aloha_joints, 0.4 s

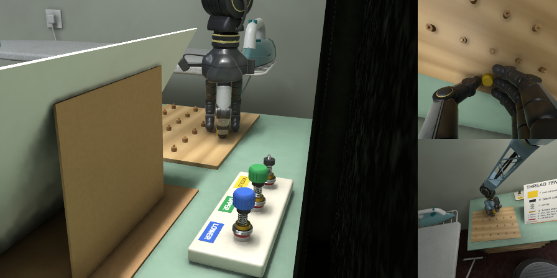R joints -6 52 27 99 -36 38 -47, 675 303 795, 0 0 -100, -20 98 0, 23, tips 0 -24 176, 30 18 178, 0 23 178, -30 20 177. Torso joints 498. Camera 843 -566 1077, -21 92 -34, 97 23 2
[-0.112, 0.909, 0.479, 1.732, -0.634, 0.661, -0.825, 0.15, 0.000, -0.024, 0.176, 0.030, 0.018, 0.178, 0.000, 0.023, 0.178, -0.030, 0.020, 0.177, 0.498]

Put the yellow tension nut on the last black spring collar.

[-0.102, 0.883, 0.494, 1.735, -0.619, 0.685, -0.836, 0.06, 0.000, -0.021, 0.175, 0.030, 0.018, 0.177, 0.000, 0.020, 0.178, -0.030, 0.020, 0.177, 0.498]
